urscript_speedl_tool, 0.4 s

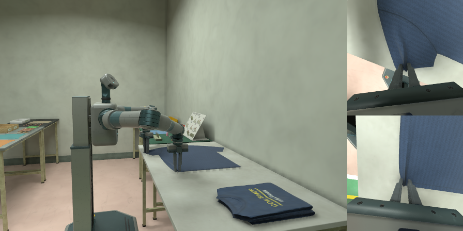R 29 505 1465, 0 100 0, 97 0 25, 18. L -221 505 1902, 0 100 0, 72 0 -69, 17. Base. Camera 520, 0 11 99, 100 -1 0

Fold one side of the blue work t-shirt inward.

speedl(in_tool([0.000, 0.009, 0.000, 0.00, 0.00, 0.00]), a=5) # right
rq_move(237) # right
speedl(in_tool([0.000, 0.000, 0.000, 0.00, 0.00, 0.00]), a=5) # left
rq_move(237) # left
set_base([0.000, 0.000, 0.000])
